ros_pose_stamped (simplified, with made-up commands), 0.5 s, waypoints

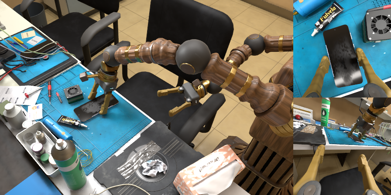R 415 316 17, 40 91 -9, 91 -41 0, 92. L 596 505 21, 7 41 -91, 99 -17 0, 74. Camera 26 848 783, 45 -49 -75, -72 -69 2
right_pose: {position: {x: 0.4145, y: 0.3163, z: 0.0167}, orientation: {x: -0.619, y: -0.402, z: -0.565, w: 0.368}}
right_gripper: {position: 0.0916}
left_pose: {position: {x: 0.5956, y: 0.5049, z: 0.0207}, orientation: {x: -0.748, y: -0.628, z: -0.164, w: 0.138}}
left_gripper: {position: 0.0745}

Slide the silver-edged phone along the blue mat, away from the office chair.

right_pose: {position: {x: 0.4146, y: 0.3164, z: 0.0167}, orientation: {x: -0.619, y: -0.402, z: -0.565, w: 0.368}}
left_pose: {position: {x: 0.5959, y: 0.5058, z: 0.0203}, orientation: {x: -0.747, y: -0.629, z: -0.167, w: 0.138}}
left_gripper: {position: 0.0897}
